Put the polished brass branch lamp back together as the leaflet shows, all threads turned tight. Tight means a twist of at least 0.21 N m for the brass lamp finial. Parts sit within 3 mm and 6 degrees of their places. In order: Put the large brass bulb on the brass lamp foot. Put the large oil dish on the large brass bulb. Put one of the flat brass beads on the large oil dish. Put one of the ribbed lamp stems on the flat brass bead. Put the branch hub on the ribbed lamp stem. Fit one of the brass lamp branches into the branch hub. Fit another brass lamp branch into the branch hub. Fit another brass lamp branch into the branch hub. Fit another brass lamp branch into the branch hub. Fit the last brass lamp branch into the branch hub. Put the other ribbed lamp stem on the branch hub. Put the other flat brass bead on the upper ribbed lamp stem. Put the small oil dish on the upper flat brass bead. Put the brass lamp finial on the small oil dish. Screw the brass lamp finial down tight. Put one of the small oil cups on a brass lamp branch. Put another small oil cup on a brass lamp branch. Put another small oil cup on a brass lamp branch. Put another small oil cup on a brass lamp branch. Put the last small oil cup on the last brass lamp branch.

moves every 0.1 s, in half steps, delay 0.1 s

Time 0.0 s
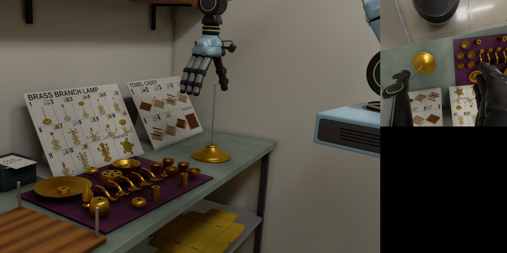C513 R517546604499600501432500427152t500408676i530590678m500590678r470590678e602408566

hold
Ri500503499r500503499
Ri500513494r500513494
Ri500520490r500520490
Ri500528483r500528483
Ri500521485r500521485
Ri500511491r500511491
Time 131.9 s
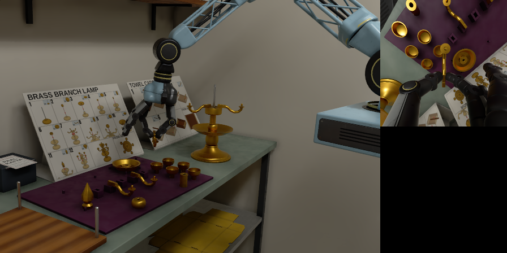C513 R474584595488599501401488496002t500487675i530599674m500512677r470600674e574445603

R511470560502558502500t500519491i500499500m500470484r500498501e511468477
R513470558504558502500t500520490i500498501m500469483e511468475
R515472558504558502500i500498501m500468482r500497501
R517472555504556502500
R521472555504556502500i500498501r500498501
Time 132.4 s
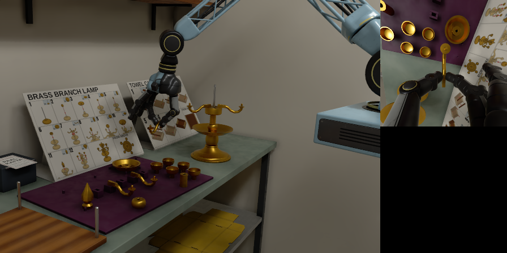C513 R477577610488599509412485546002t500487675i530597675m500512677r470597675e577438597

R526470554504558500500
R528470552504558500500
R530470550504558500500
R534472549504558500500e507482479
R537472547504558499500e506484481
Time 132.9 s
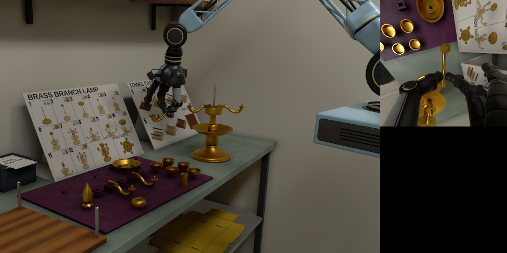C513 R484569624494598517446483583002t500487675i530596676m500512677r470596676e579431590

R539472545504556499500e506484483
R541470545504556499500e504484482
R543470546504558499500e504486484
R543472546504558499500e502490486
R543472546504558497500e503492490
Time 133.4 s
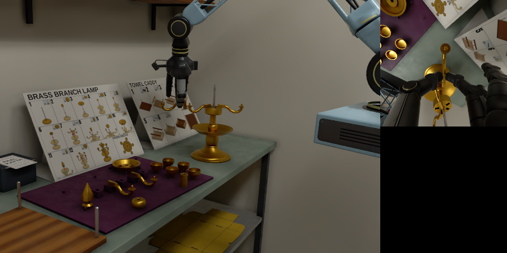C513 R495562636504598520494480598002t500487675i530595676m500512677r470596676e580428587

R543472546504558497500
R543472546504558497500
R543472546504556497500
R543474542502556496500
R551488530502552496500
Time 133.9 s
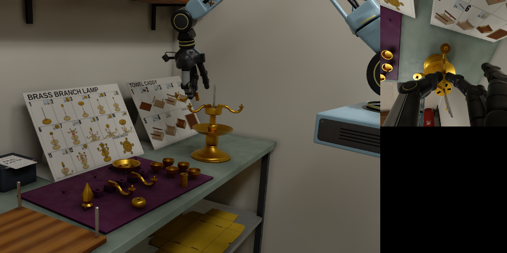C513 R506555647516597518542477588002t500487675i530595676m500512677r470596676e580427586

R557506515502544496500
R549522496502526498500
R532528486
R516522488
hold
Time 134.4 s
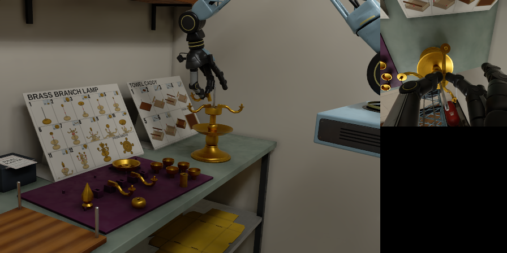C513 R517559648521597514563476574002t500487675i530595676m500512677r470596676e581426585

hold
R500498500
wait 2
R498504498500502502500
R496510498501502504500
R498514498e503500504
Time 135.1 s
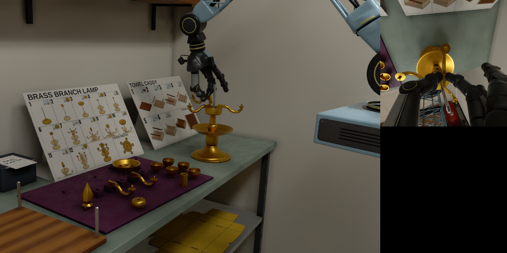C513 R517560648520597514564476573002t500487675i530595676m500512677r470596676e581426585

R500510498
R500506500
R494502499
hold
R496500500500500502500
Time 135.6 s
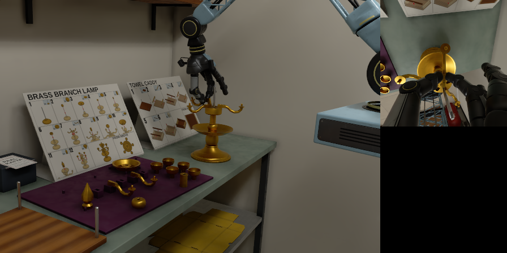C513 R516562647519597515564476573002t500487675i530595676m500512677r470596676e581427586

R502500500501500510500
R506500501500502518500
R512498499499502526500
R514500500498502530500
R514502500498502530500
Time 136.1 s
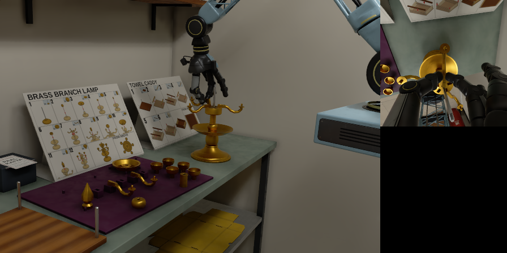C513 R517562647507599515567485573002t500487675i530595676m500512677r470596676e589422586

R512502499499502524500
R508500501500502516500
hold
hold
hold
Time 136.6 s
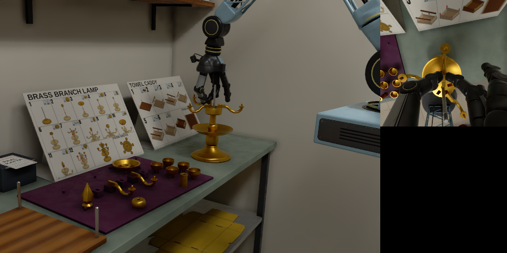C513 R519563647492599514570495572002t500487675i530595676m500512677r470596676e595419586

hold
R500500500
R500506500500498498500
R500510500
R500510500
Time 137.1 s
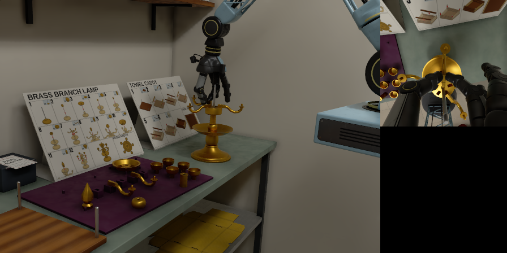C513 R519564648493599514569494572002t500487675i530595676m500512677r470596676e594420586

R500510500502500500500
R500510498502500498500
R500508498
hold
hold
